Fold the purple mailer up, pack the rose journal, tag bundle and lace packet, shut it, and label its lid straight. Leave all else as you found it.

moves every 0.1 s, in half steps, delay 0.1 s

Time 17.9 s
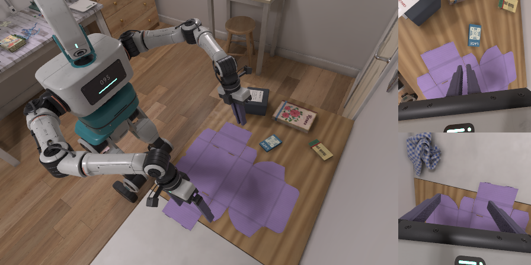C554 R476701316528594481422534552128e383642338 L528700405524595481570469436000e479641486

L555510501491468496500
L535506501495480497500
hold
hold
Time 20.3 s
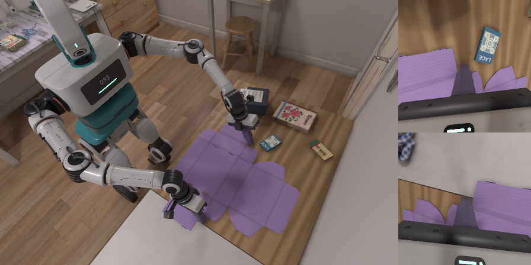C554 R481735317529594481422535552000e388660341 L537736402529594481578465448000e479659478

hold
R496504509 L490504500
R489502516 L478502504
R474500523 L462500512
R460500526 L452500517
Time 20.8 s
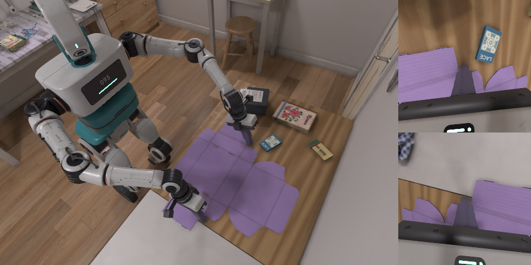C554 R480735319529594480422535552000e387659340 L535735402529594481578465448000e480658480

R448502526 L447502523
R440502528 L442502526
R438502528e451480467 L440502526e504484542
R440502528 L440502526
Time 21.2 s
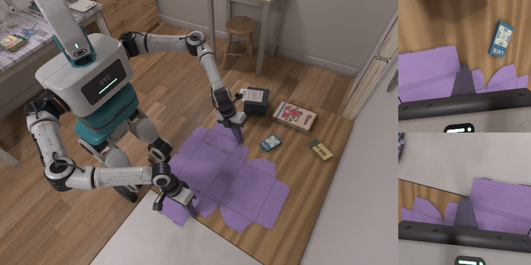C554 R468735325529594480422535552000e374655330 L522735408530594481578465448000e481655492

R440500528 L442502526
R440500528 L442502526
R440502528 L442500526500502502500
R444502527 L446500525
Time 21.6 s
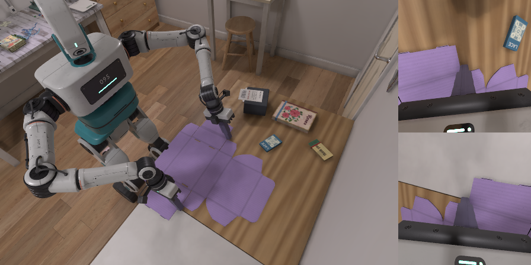C554 R456735331529594480422535552000e366653327 L511735413529594481578465448000e482654498

R467502517 L466500515
R489500504
hold
hold
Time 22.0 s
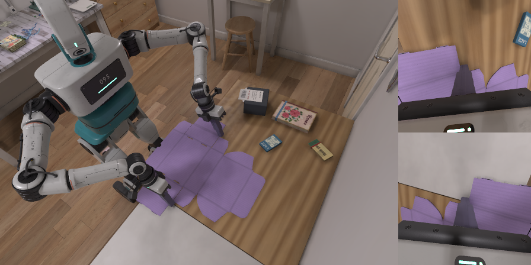C554 R448735334529594481422535552000e360652324 L503735417529594481578465448000e481653502

R504496491 L510494500
R507486482502502500510 L518486500
R504462479508504498507 L510470500
R500446482514506499514 L491458496
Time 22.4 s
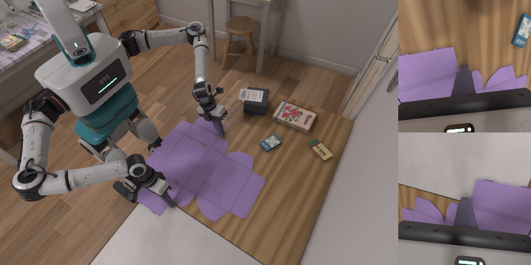C554 R449734333528594481422534552000e360652324 L505734417528594481578466448000e481653502

R498456492524508499500 L462466485498502500500e499478494
R498478500531510500524e483502495 L439486477496504503500
R496492503535512499500e483506495 L419496471495504505500
R499494504534512497529 L406498467493504504500
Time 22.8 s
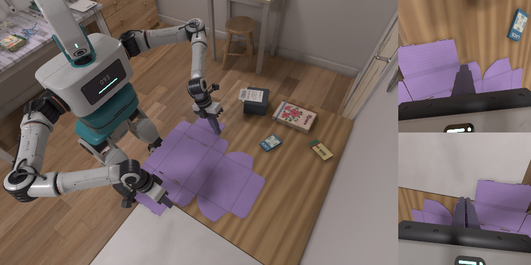C554 R449725330528596496426524562004e356651323 L498728414527594479578466447000e481649501

R497496505535512499500 L400502467493506504500
R499494504535512499510 L399502465493506505500
R499494504535514499500 L399502465493506505500
R499494504535514499509 L399500465493506505500
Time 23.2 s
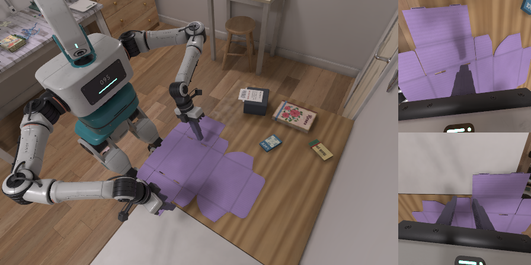C554 R448724332530594519432507573043e354654322 L476727406524593473577465446000e481650495

R499494504534512497500 L402500466493506505500
R499494504534512497510 L406502469493506505500e494502450
R498494502535512499500 L424500474494504503500
R499492504535512499509 L443502481496504503500
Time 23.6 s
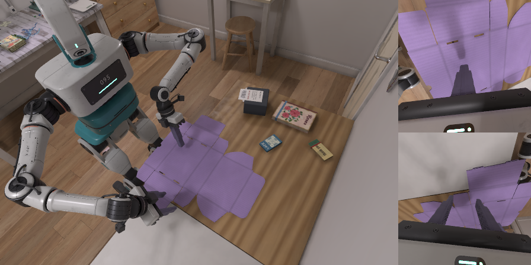C554 R448722332534585540440487579062e352658322 L454728399519592467575465445000e480651484

R501494504535512499500 L461510487496504503500
R498494502535512499510 L476518492
R499494504534514497500 L489528496495500497500
R500494502534514497509 L496536499495500493500
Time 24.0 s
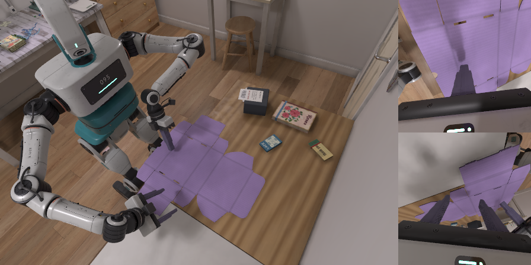C554 R448721333539572558447466578081e352664323 L445730396517592464575464444000e479653478

R500496502535512499500 L498530500492498489500
R503502504534510497505 L502522500489498484500
R503522506530510496500 L502518500488498482500
R505540507526508495500 L502516500488498482500
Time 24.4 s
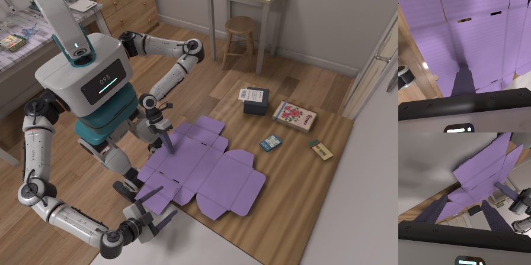C554 R448721334547552571454445570095e354673325 L444736396527586457571452448000e478659475

R505530505516504497500 L502510500492498489500
hold
hold
R500502500
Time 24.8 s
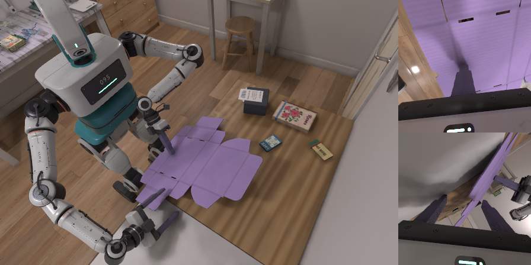C554 R449725335550544575455440566095e356677326 L445738396533582453568445452000e478661473

R500502502
R515502524
R532500549
R540500559
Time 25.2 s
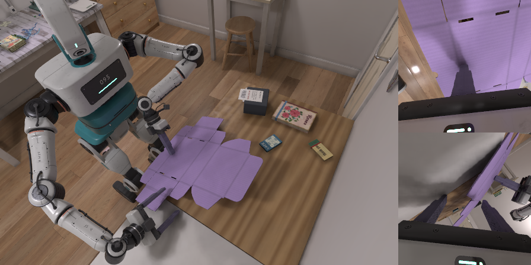C554 R450725337550544574455440566095e355677326 L445738396533582454568445452000e478661473

R540502559
R538500560
R539500562e517500505
R541500561e522498506
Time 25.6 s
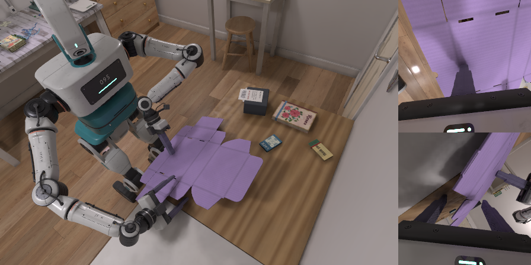C554 R459725350550544575455440566095e358678327 L445738396533582454568445451000e478661473

R540500557 L500500502502500502500
R523500536 L500492502508502511500
L500478500514502520500
L500462498514502520500e507456515
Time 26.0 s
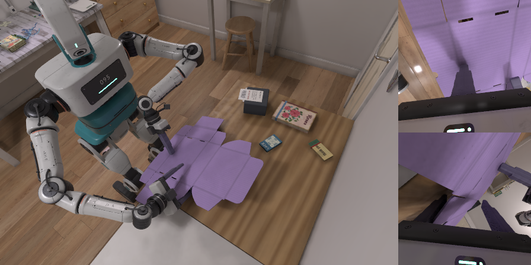C554 R466725361550544575455440566095e362678328 L445737396530585456570449449000e478660474

R500500498e500500500 L500454498511502516500e505456513
L506458491505502513500e503468516
L515468483498502511500
L535474461489504508500
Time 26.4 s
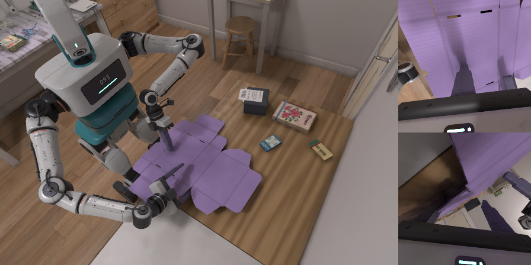C554 R466725361550544575455440566095e362678328 L445728395518591463575463445000e479652478

L556480440482504510500
L562486433478504511500
L559490437477504509500
L539512458485502505500
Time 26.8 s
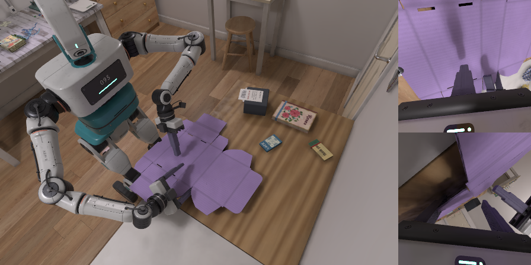C554 R466725361550544575455440566095e362678328 L455724384510587452576462447000e480653483

L517536482492500502500
L503544495
L500540500
L498538500e500512498
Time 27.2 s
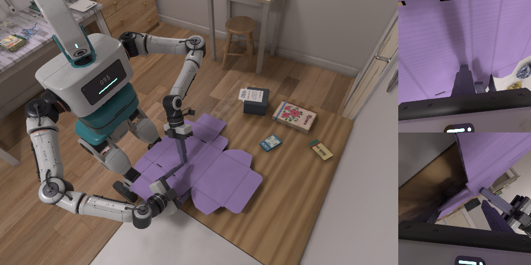C554 R466725361550544575455440566095e362678328 L461730378507584446576460449000e480661484

L498538502
L496532503
hold
hold
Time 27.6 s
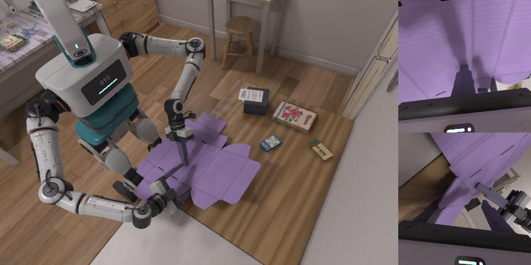C554 R466725361550544574455440566095e361678328 L461734377508583444576458450000e480662484

hold
R492504512486498492481
R482508522473494485468
R483510520470488483500
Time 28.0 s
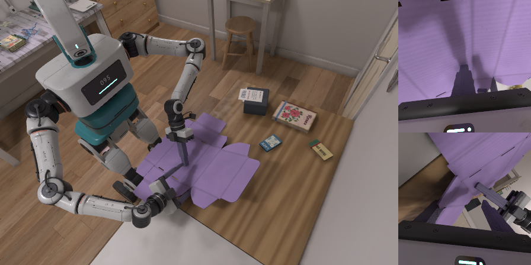C554 R466726362551546573453444568096e359678327 L461734377508583444576459450000e480662484

R491510514474482483460
R493514516476476482472
R492516514476476482473
R496512511478478480500
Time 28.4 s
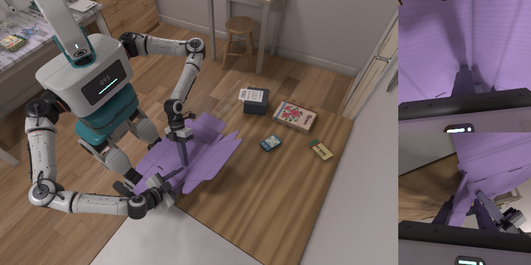C554 R463728363551554567440466572051e356676326 L461734378508583445576460449000e480662484

R496514513478478480477
R496516511482474479500e507500505
R496520511484474483500e514506508
R501520506490484490500e509506506
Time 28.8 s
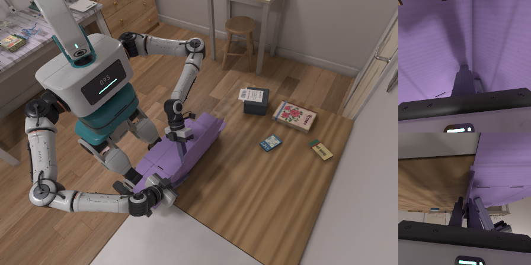C554 R462729364548556567424488565010e357676326 L461734378508583445576460449000e480661484

Re505506503
R502520502
R502524502
R502528502
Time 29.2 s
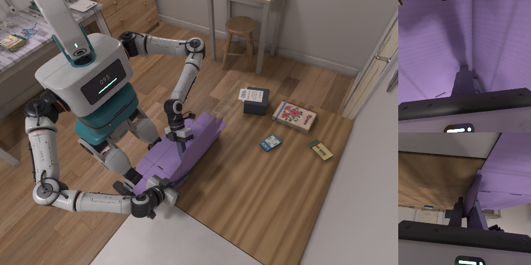C554 R462731365546557568419494559011e358677327 L461734378508583445576459450000e480661484

R502530500498502500495
R502524500498502500495
R504520497496502501489
hold
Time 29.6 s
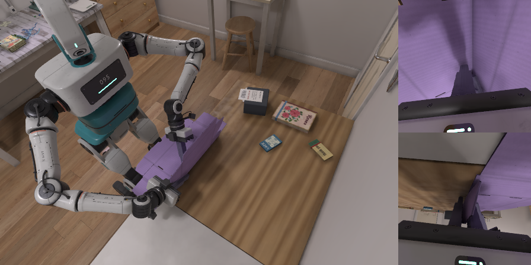C554 R462733365546556569419494559011e359679328 L461734378508583445576459450000e480661484

hold
hold
hold
hold
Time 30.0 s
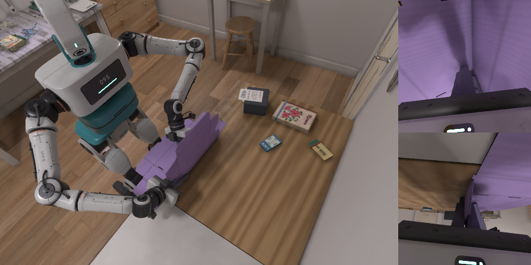C554 R462733366545557569419493559003e359678328 L461734378508583445576459450000e480661484

hold
hold
L496490501
L495468505
L485464519504500501500
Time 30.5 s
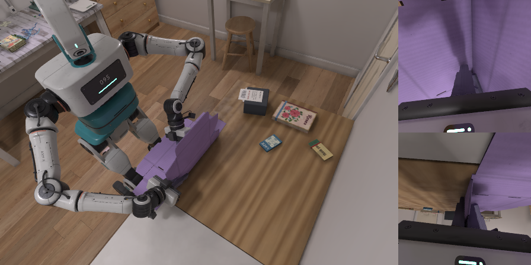C554 R462733365546557568420493559003e359678327 L460731378508583445576460449000e480660484

L474478536508502500500
L462494554510502500500
L452504568512500498500
L444508578514500497500
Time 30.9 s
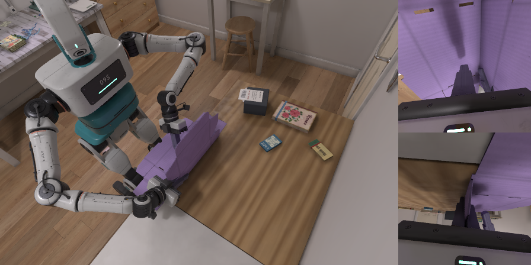C554 R462733365546557568420494559003e359678327 L454728388508586450576462447000e481657487

L441510583516502499500e502488512
L441510585516502499500e500488508
L441508585516500499500e501488504
L441508583516500499500
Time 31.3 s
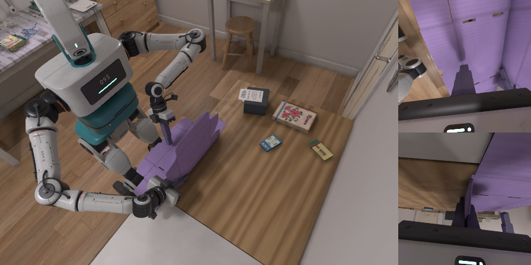C554 R463733365546557568420494559003e359678328 L439730409509592461575468442000e481654491

L444508578516502497500
L455512564514502497500
L468516547510500500500
L485528525506500501500
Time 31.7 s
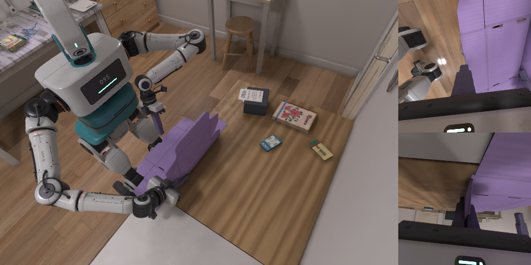C554 R463733365546557568420494559003e359678328 L429732423511594469574471439000e481655488

L498540509504500501500
L507552496
L513556491e498526498
L514542489
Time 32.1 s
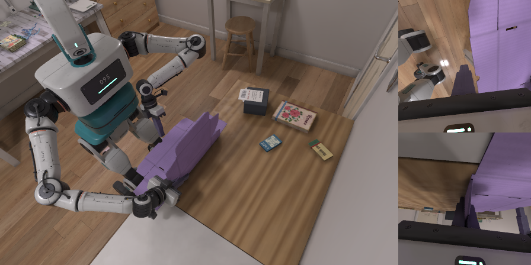C554 R463733365546557568420494559003e359678328 L430742424511595471574473438000e481661488

L514522489
L511502492
L507486495
L505464495498500500500
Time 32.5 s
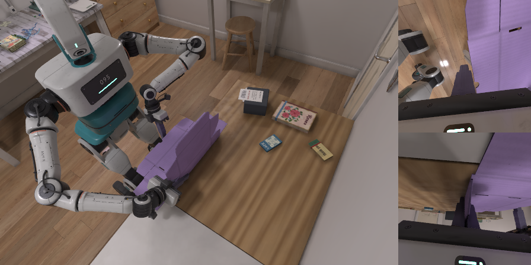C554 R463733365546557568420494560003e359678327 L432744422510595471574473438000e481662488

L505446495496502499500
L515438491494502499500
L523436483492500500500
L533442473492500500500
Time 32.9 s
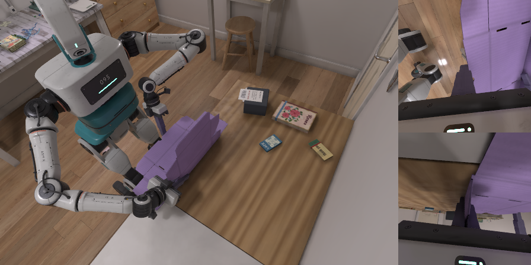C554 R463733365547557567421494560003e359678327 L434733421510594468573471439000e481656492

L542450465490500500500
L552462461488500500500e499480539
L555476461485502499500e497490535
L554492463486500501500e499504535
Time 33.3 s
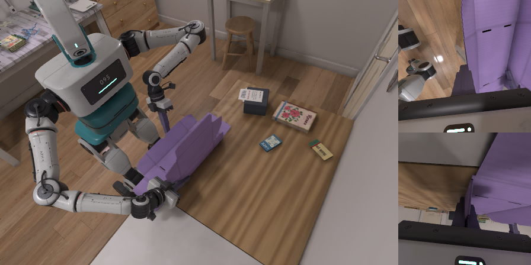C554 R464733363550557565422496563003e358678327 L442723416509592462573468440000e481650499

L545502471488500500500
L529502482492500500500
hold
L507504496
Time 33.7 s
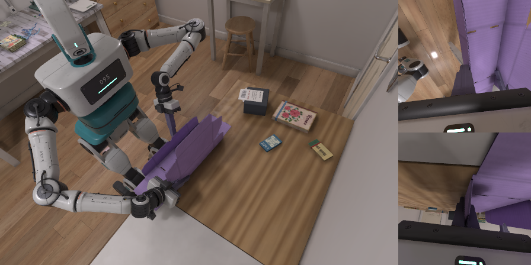C554 R464733363550557566422496563003e357678327 L448722411507589456573465442000e481651505

hold
hold
L524508489498504500500
L541512480498508500500
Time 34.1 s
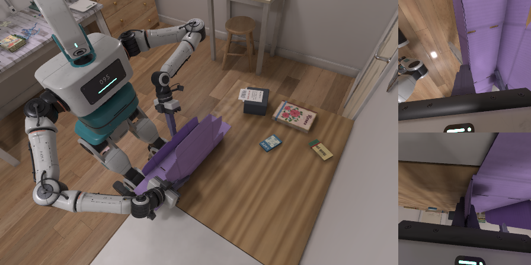C554 R464733363550557566422496563003e357678327 L449723411507589455573465441000e481651505

L545518479501508504500
L539522480504506507500
L531528484509504513500
L524528487513504514500
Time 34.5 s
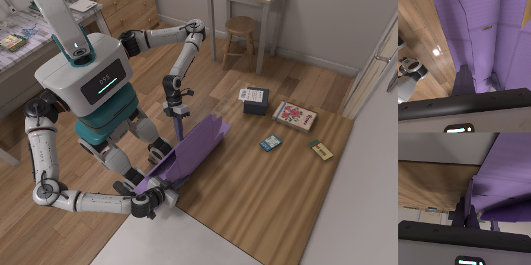C554 R464733364550557566422495563003e357678327 L457726405498590457571471436000e481653505

L515520493510502508500
L510514498502498500500
L498498509493496487500
L485482519488494480500
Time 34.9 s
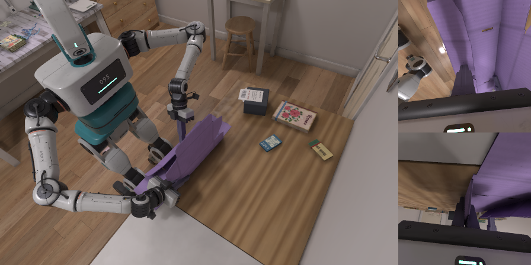C554 R464733364549557566422495563003e358678327 L457727405497591458571472435000e481653504

L476476525495494483500e499480516
L471480528502496489500e497476496
L469492527507500495500
L471504528510502500500
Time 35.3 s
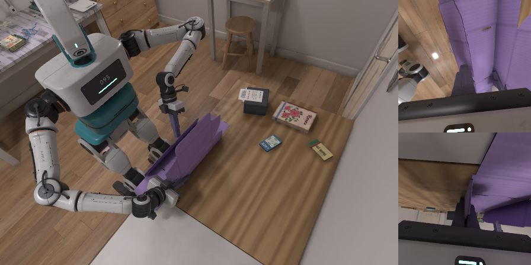C554 R463733364548557567421495561003e358678327 L452722410506590456570465438000e481650506

L480508524506506509500
L490510520500510518500
L496510521496514523500
L496508523497516525500
